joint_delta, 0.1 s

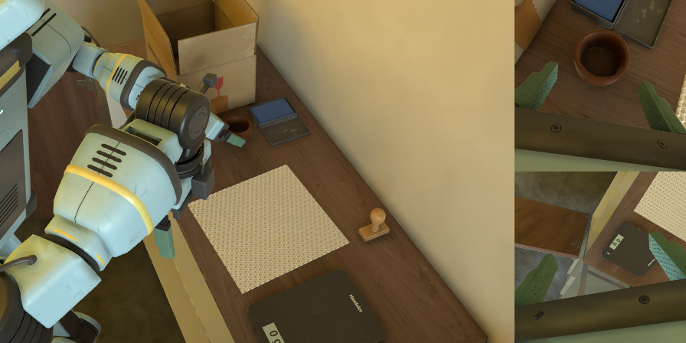R joints 115 1 -80 82 -82 101 -98, 427 64 1143, 0 0 -100, 0 100 0, 110. L joints -20 47 14 126 5 -82 80, 294 551 851, 32 57 -75, 87 -50 -1, 96. Torso joints 486. Camera 699 -421 1840, -21 64 -73, 94 34 2

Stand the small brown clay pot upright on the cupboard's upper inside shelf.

R500500500499500500500500 L503501500486502512497500
